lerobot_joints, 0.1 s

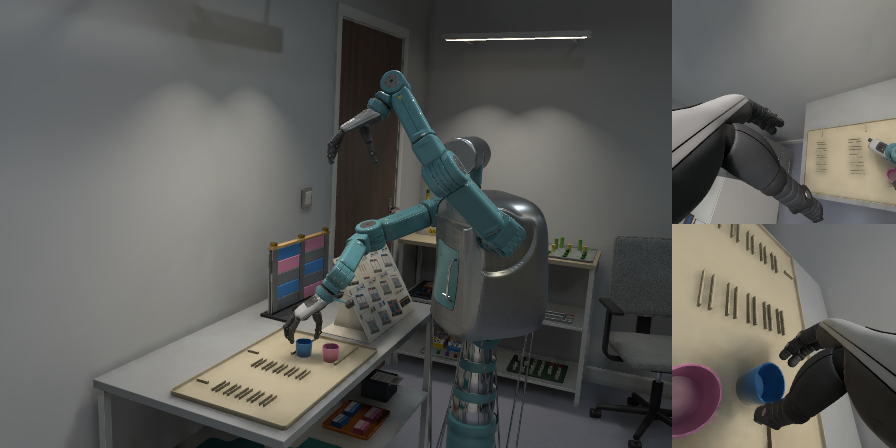R joints 78 -3 -98 59 39 -63 60, 583 41 63, 5 -20 -98, 96 27 0, 67, tips 15 6 125, 21 87 125, 4 88 125. L joints 132 26 -64 70 80 -114 42, 478 184 624, 0 0 -100, -100 0 0, 96, tips 15 12 123, 21 -106 124, 4 -106 125. Torso joints 347. Base. Camera 757 1778 750, -15 -97 -18, -99 14 4
{"right_j1.pos": 78.3, "right_j2.pos": -3.3, "right_j3.pos": -98.4, "right_j4.pos": 59.3, "right_j5.pos": 39.3, "right_j6.pos": -62.9, "right_j7.pos": 60.1, "right_grip.pos": 69, "right_thumb_x.pos": 14.9, "right_thumb_y.pos": 6.0, "right_thumb_z.pos": 124.6, "right_index_x.pos": 21.1, "right_index_y.pos": 87.4, "right_index_z.pos": 125.3, "right_middle_x.pos": 4.2, "right_middle_y.pos": 87.8, "right_middle_z.pos": 125.4, "left_j1.pos": 132.2, "left_j2.pos": 25.8, "left_j3.pos": -63.8, "left_j4.pos": 69.9, "left_j5.pos": 80.3, "left_j6.pos": -114.4, "left_j7.pos": 42.0, "left_grip.pos": 100, "left_thumb_x.pos": 15.2, "left_thumb_y.pos": 12.0, "left_thumb_z.pos": 123.1, "left_index_x.pos": 21.2, "left_index_y.pos": -105.7, "left_index_z.pos": 124.2, "left_middle_x.pos": 4.1, "left_middle_y.pos": -106.2, "left_middle_z.pos": 125.3, "t1.pos": 347.4, "forward.pos": 0.0, "left.pos": 0.0, "turn_left.pos": 0.0}

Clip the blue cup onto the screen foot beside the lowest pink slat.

{"right_j1.pos": 74.8, "right_j2.pos": -3.9, "right_j3.pos": -96.1, "right_j4.pos": 56.8, "right_j5.pos": 35.7, "right_j6.pos": -61.7, "right_j7.pos": 58.8, "right_grip.pos": 69, "right_thumb_x.pos": 15.0, "right_thumb_y.pos": 5.9, "right_thumb_z.pos": 124.6, "right_index_x.pos": 21.1, "right_index_y.pos": 87.6, "right_index_z.pos": 125.3, "right_middle_x.pos": 4.2, "right_middle_y.pos": 87.4, "right_middle_z.pos": 125.3, "left_j1.pos": 132.0, "left_j2.pos": 25.9, "left_j3.pos": -63.8, "left_j4.pos": 70.2, "left_j5.pos": 80.3, "left_j6.pos": -114.4, "left_j7.pos": 42.1, "left_grip.pos": 100, "left_thumb_x.pos": 15.2, "left_thumb_y.pos": 12.0, "left_thumb_z.pos": 123.1, "left_index_x.pos": 21.2, "left_index_y.pos": -105.7, "left_index_z.pos": 124.2, "left_middle_x.pos": 4.1, "left_middle_y.pos": -106.2, "left_middle_z.pos": 125.3, "t1.pos": 348.2, "forward.pos": 0.1, "left.pos": 0.1, "turn_left.pos": 0.0}
